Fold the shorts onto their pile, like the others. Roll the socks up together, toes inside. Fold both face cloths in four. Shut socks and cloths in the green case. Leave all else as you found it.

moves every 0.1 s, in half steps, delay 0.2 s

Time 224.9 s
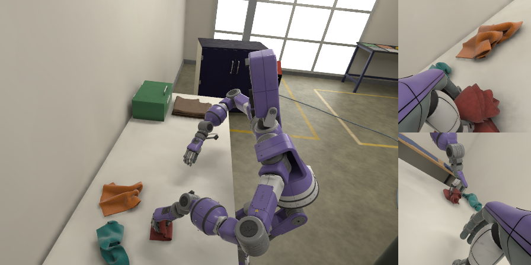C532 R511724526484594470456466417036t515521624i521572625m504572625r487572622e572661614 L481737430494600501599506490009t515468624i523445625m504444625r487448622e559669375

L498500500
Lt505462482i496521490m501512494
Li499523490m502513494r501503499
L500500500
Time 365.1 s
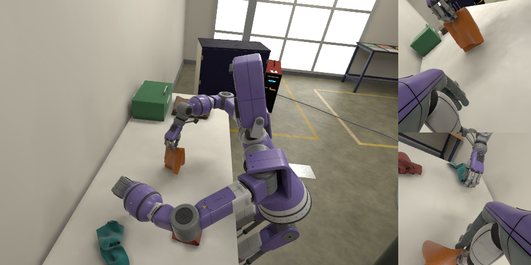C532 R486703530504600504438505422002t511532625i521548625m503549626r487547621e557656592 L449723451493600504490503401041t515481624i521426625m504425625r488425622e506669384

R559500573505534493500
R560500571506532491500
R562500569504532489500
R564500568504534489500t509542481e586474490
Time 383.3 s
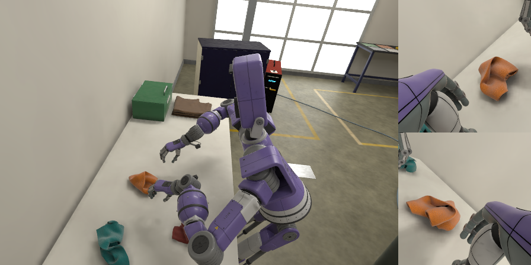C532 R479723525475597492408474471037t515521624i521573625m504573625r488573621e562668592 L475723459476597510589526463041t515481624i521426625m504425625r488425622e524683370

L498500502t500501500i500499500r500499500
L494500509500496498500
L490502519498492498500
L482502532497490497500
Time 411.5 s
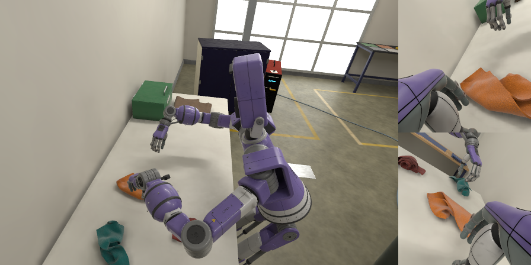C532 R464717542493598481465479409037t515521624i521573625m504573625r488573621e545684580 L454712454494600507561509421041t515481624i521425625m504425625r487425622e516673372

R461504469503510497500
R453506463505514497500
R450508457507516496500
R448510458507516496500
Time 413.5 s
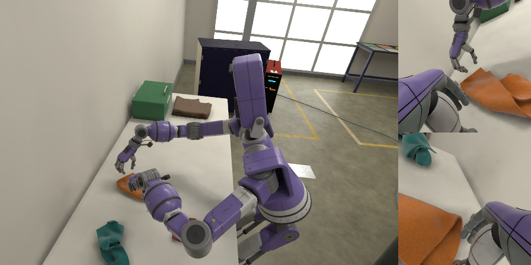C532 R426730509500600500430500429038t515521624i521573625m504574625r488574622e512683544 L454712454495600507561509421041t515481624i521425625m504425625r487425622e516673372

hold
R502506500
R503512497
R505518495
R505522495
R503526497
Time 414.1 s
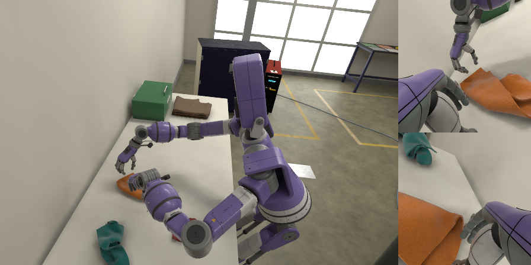C532 R426732509500600500430500429038t515521624i521573625m504574625r488574622e512684544 L454712454495600507561509421041t515481624i521425625m504425625r487425622e516673372

R502528498
R500526498
R500522500
R500514502
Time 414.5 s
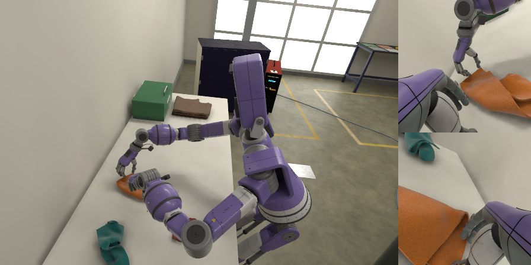C532 R427736508500600500430500429038t515521624i521573625m504574625r488574622e513686543 L454712454495600507561509421041t515481624i521425625m504425625r487425622e516673372

R500510502
R500506500
hold
hold
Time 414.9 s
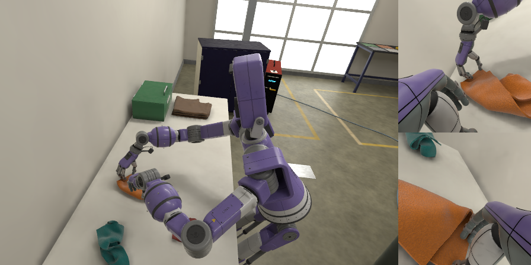C532 R427740508500600500430500429038t515521624i521573625m504574625r488574622e513687542 L454712454495600507561509421041t515481624i521425625m504425625r487425622e516673372

hold
R500504500
R500508500
R500508500
R500510500i500501500
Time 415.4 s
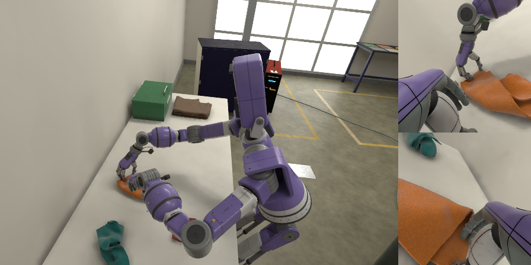C532 R427741508500600500430500429037t515521624i521573625m504574625r488574622e513687542 L454712454495600507561509421041t515481624i521425625m504425625r487425622e516673372

hold
Ri500502501
R502510500
Rt499500500m500500501
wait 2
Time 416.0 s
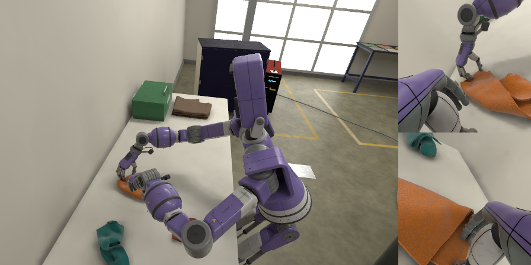C532 R426741508499600500430499429037t515520624i521572625m504573625r488574622e513687542 L454712454494600507561509421041t515481624i521425625m504425625r487425622e516673372

Rt500505500i500495500m500495500r500495500
R500510500
R500510500500500500500t500505500i500495500m500495500r500495500
R500510500t500504500i500494500m500495500r500495500
R500510500t500504500m500495500r500495500
Rt500505500i500494500m500495500r500495500
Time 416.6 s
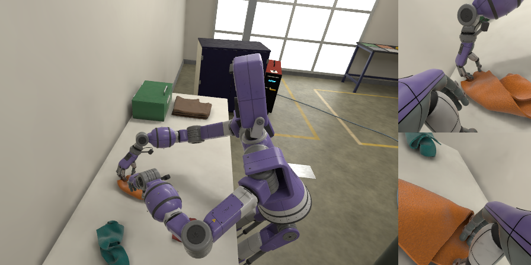C532 R426741507499600500430499429029t515524624i521568626m504568625r488569622e513687542 L454712453494600507561509421041t515481624i521425625m504425625r487425622e516673372

R500512498t500505500i500494500m500495500r500495500
R500510498500500500500t500505500i500494500m500495500r500495500
Rt500505500i500494500m500495500r500495500
R500512500t500505500i500494500m500495500r500495500
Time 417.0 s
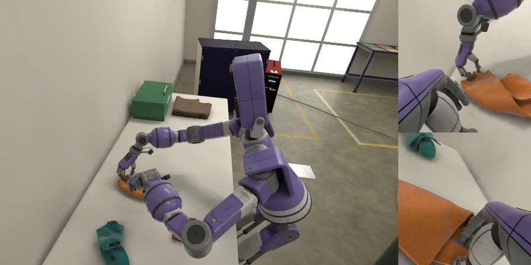C532 R426741507499600499430499429019t515528625i521562626m504562625r488563622e513687541 L454712454494600507561509421041t515481624i521425625m504425625r487425622e516673372

R500510500498500500500t500506500i500493500m500495500r500495500
R500510500t500506500i500493499m500495500r500495500
R500512500t501506500i500492498m500495500r500495500
R500510498500500500500t500507499m500495500r500495500
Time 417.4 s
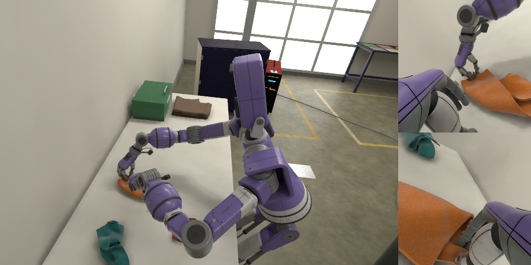C532 R425741506498600498430498429007t514533625i521555626m504555625r488556622e513687541 L454712454494600507561509421041t515481624i521425625m504425625r487425622e516673372

Rt500503499m500494500r500495500
R500510500498500500500t501511497i499495498m500498499r500495500
Rt503525491i498487495m501494496
Rt505537483i498480490m501491494
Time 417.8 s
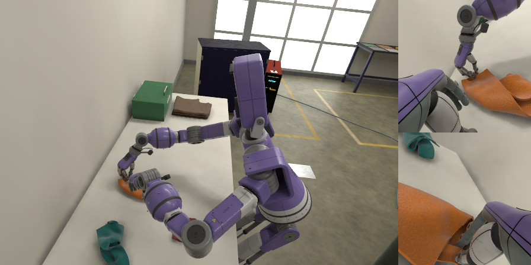C532 R425741506498600498429497429002t514534626i521551626m504551626r488550622e513687541 L454712454494600507561509421041t515481624i521425625m504425625r487425622e516673372

Rt506540480i498477489m501489494
Rt506540480
hold
Ri498476489
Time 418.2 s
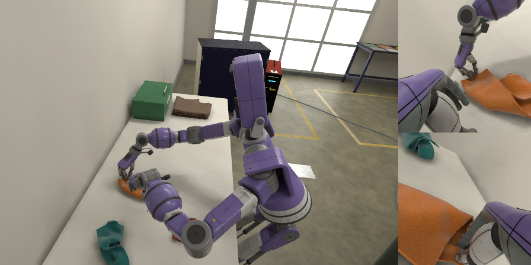C532 R425741506497600497430496429000t514536625i520551626m502550625r488547622e513688541 L454712454494600507561509421041t515481624i521425625m504425625r487425622e516673372

hold
hold
Rt506540479
R504500501500498500500 L498500498504500499500t500505500i500495500m500495500r500495500
R508484498500496502500 L497498495509496496500
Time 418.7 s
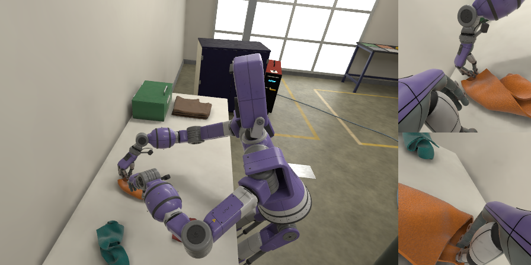C532 R425741506497600497430496429000t514536625i521551626m502549625r488546622e513688541 L454712454494600507561509421041t515481624i521425625m504425625r487425622e516673372

R511462496501492506500 L496496491515488495500
R517436492502488508500 L498494488519484494500
R519426492502488508500 L499494488523482493500
R519422492502488508500 L497494486525482491500
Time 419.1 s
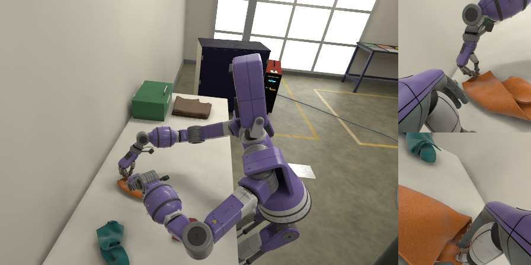C532 R426737505495600498432495427000t514536625i521551626m502549625r488546622e514688544 L453711453496599513564512424050t515485624i521421625m504421625r487421622e517674371

R519422492502488508500 L497496486525482491500
R519424494502486508500 L497496486525482491500
R520424496502486508500 L498496488525482491500
R520424496500486508500 L498496488523480493500
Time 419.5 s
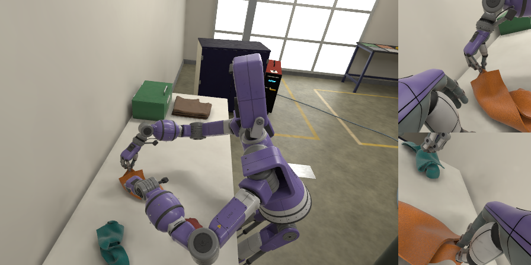C532 R430721504489599499439492421000t514536625i521551626m502549625r488546622e516686550 L453710451499596529574520436050t515486624i521421625m504420625r487420622e522676367

R518422498500488508500 L498496488523480491500
R518424500502486508500 L498496488525482491500
R517424503504486507500 L496496489524484489500e516502488
R516424501504484509500 L496498491524488487500e512502491
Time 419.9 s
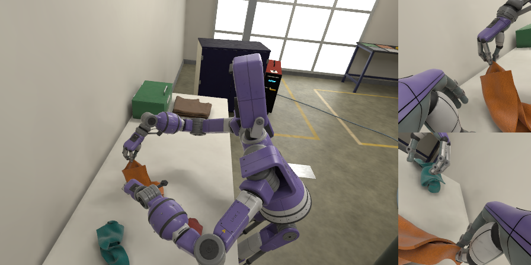C532 R434705503483598498447489416000t515536625i521551626m502549625r488546622e516682555 L453709449500589545583525451050t515486624i521421625m504420625r487420622e527677364

R516422501506484509500 L496498491525488484500e511504494
R517424503506484509500t505540480 L496500491525488482500
R519422502506484509500e490458510 L496496491525488482500
R519422502506484509500 L496498493525490484500
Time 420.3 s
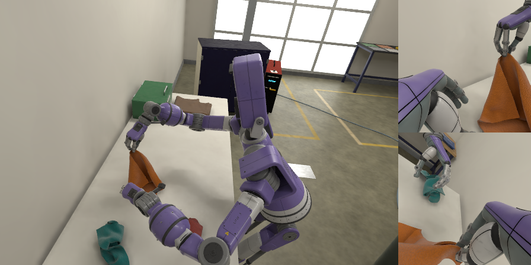C532 R437689503476597499457489410000t515536625i521551626m502549625r488546622e515676557 L452707447503580560590524464050t515486624i521421625m504420625r487420622e530678362

R519420502506484509500 L496498493525490484500
R517424503506484507500 L496498493525490484500
R517424503506484507500 L494498493525488482500
R517422503506482509500 L496500493525488482500
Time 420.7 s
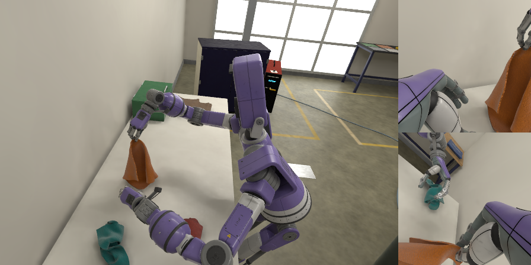C532 R441672504470595500469490406000t515536625i521552626m502549625r488546622e513667559 L451706446506567574595519475050t515486624i521421625m504420625r487420622e532681361

R517422503504482509500 L497500495525488482500
R517424503504484509500 L497500495523488485500
R517428503506486509500 L497500495523490485500
R515436501506486507500 L497500495522492487500
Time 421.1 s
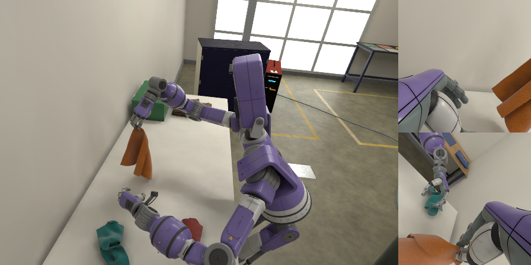C532 R444656505464593499481492402000t515536625i521552626m502549625r488546622e511659558 L450705445507552585598510486050t515486624i521421625m504420625r487420622e535683361

R513446501503488505500 L497500497518492488500
R508462500503492503500 L498500498512494491500
R504476501 L500500500507496494500
hold
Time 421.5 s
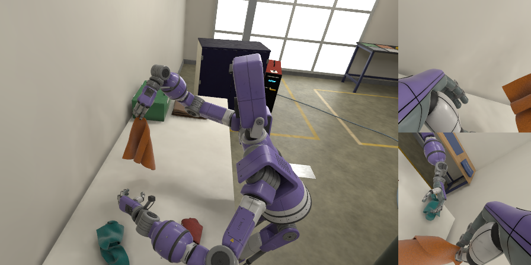C532 R447642505459591498492494401000t515537625i521552626m502549625r488546622e509651556 L450705444505537593600502494050t515486624i521421625m504420625r487420622e537687362

R500498500
hold
hold
hold
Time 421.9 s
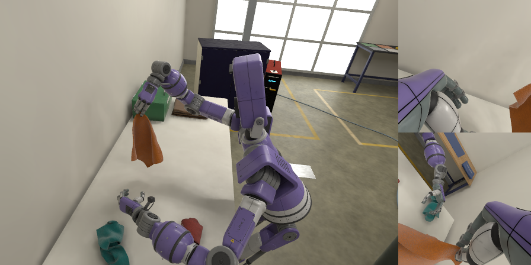C532 R448639505458591499493495400000t515537625i521552626m502549625r488546622e509648556 L450705444504534594600500495050t515486624i521421625m504420625r487420622e537687362

hold
hold
hold
hold
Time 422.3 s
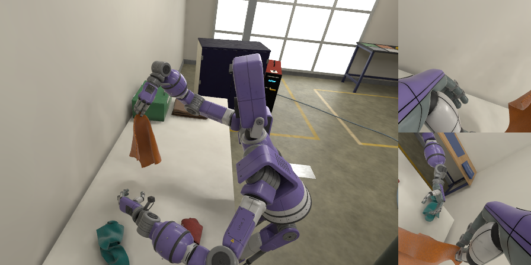C532 R448639505458591499493495400000t515537625i521552626m502549625r488546622e509648556 L450705445504534594600500495050t515486624i521421625m504420625r487420622e537687362

hold
hold
hold
hold
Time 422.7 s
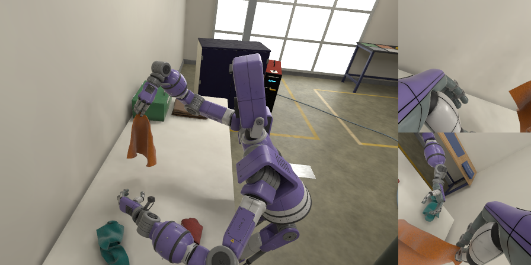C532 R448639505458591499493495400000t515537625i521552626m502549625r488546622e509649556 L450705444504534594600500495050t515486624i521421625m504420625r487420622e537687362

hold
hold
hold
hold
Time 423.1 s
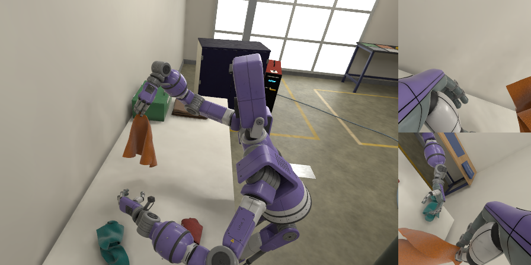C532 R448639505458591499493495400000t515537625i521552626m502549625r488546622e509649556 L450705444504534594600500495050t515486624i521421625m504420625r487420622e537687362

hold
hold
hold
hold
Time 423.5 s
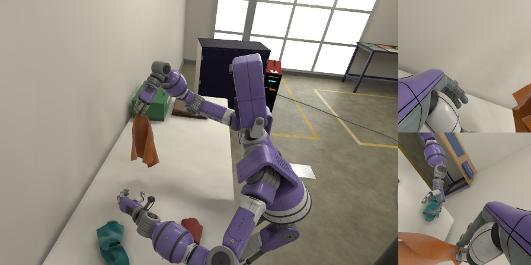C532 R448639505458591499493495400000t515537625i521552626m502549625r488546622e509649556 L450705444504534594600500495050t515486624i521421625m504420625r487420622e537687362

hold
hold
hold
hold
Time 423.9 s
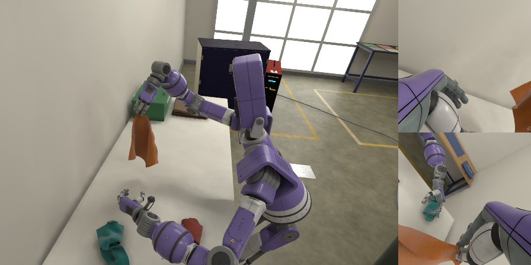C532 R448639505458591499493495400000t515537625i521552626m502549625r488546622e509649556 L450705444504534594600500495050t515486624i521421625m504420625r487420622e537687362

hold
hold
hold
hold
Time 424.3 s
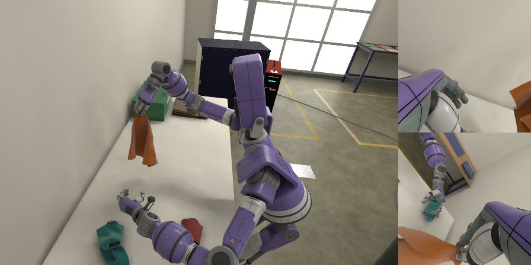C532 R448639505458591499493495400000t515537625i521552626m502549625r488546622e509649556 L450705444504534594600500495050t515486624i521421625m504420625r487420622e537687362

hold
hold
hold
hold
